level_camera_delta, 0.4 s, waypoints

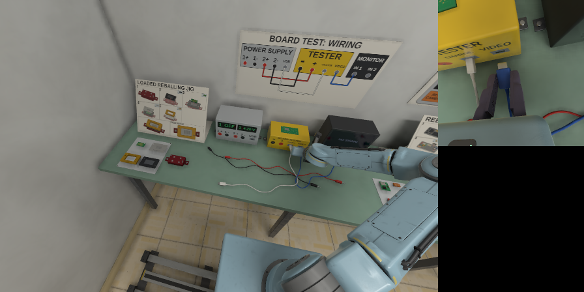R 432 694 551, 15 75 65, 97 0 -23, 20. Base. Camera 748, 0 76 65, 100 0 0

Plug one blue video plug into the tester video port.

R504501521500500500490 B500500500
